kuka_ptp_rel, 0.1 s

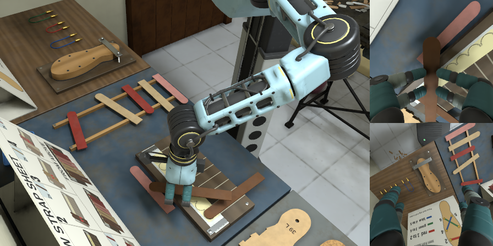R joints 111 16 -93 77 109 -97 -28, 489 -27 1149, 0 0 -100, 0 100 0, 112, tips 19 -66 131, 19 66 131, -19 66 131, -19 -66 131. L joints 65 99 -93 101 88 -61 74, 333 531 867, 1 1 -100, -33 -94 -1, 15, tips 19 15 109, 19 -16 109, -19 -16 109, -19 15 109. Torso joints 739. Base. Camera 475 974 1590, -21 -66 -72, -97 24 6

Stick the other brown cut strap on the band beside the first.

R: PTP_REL {A1 -0.23, A2 0.06, A3 -0.14, A4 0.22, A5 -0.16, A6 0.28, A7 0.08}
L: PTP_REL {A1 0.65, A2 2.86, A3 -3.22, A4 1.76, A5 -0.52, A6 2.00, A7 8.86}
L: GRIP(0.3)
SET_torso({t1 2.6})
